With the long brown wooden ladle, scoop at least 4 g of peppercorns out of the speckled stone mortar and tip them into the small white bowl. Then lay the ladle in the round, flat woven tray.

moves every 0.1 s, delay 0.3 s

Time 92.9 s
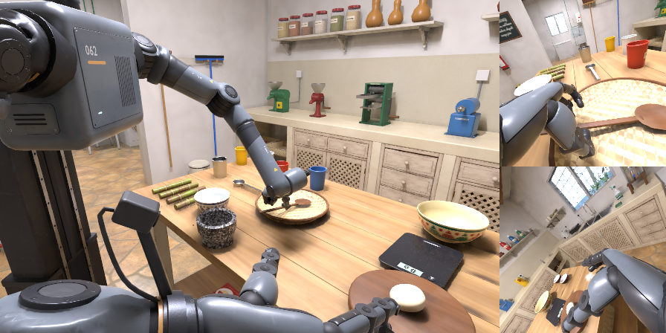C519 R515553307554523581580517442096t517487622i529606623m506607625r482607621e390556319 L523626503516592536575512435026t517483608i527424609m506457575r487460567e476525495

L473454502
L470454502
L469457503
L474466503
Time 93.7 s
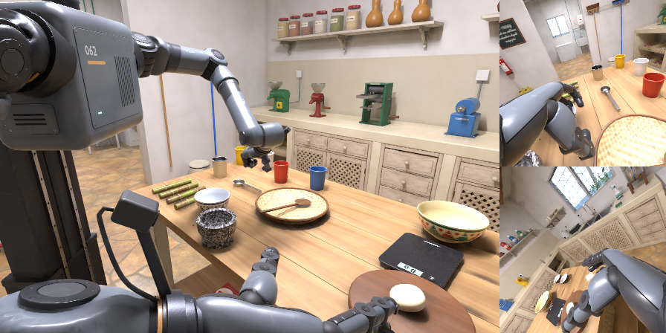C519 R514553307554523581580516442096t517487622i529606623m506607625r482607621e390556319 L504589504517592536575511435027t517484608i527423609m506457575r487460567e464498520

hold
hold
hold
hold
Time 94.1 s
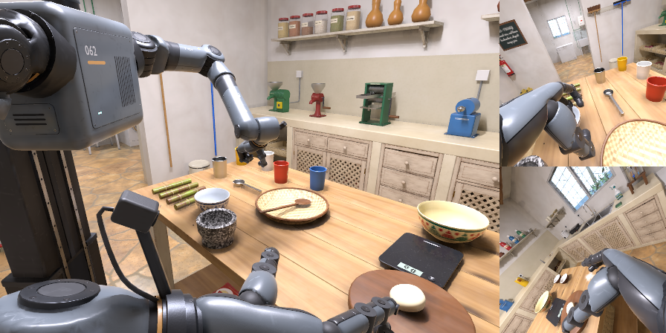C519 R515553307554523581580516442096t517487622i529606623m506607625r482607621e390556319 L502586504517592536575512435027t517484608i527423609m506457575r487460567e463495522

hold
hold
hold
hold
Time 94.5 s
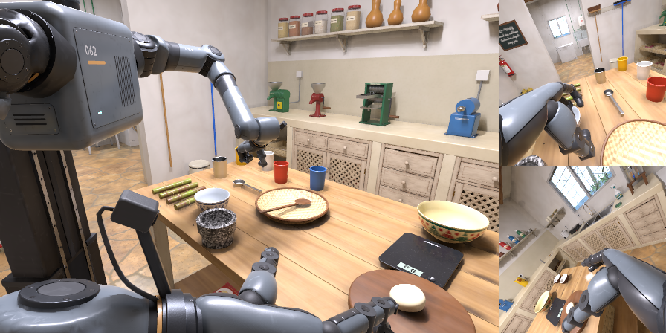C519 R514553307554523581580516442096t517487622i529606623m506607625r482607621e390556319 L502586504516592536575512435027t517484608i527423609m506457575r487460567e463496521

hold
hold
hold
hold
